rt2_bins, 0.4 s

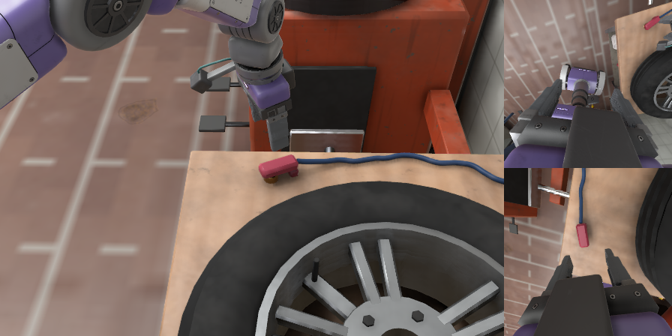R 610 -301 149, 14 -5 -99, -64 -77 -5, 63. L 430 -2 453, 0 0 -100, 0 -100 0, 94. Camera 30 -586 735, 60 33 -73, 46 -89 -3

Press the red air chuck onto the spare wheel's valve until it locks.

0 143 134 77 128 127 122 84 128 128 128 128 128 128 0
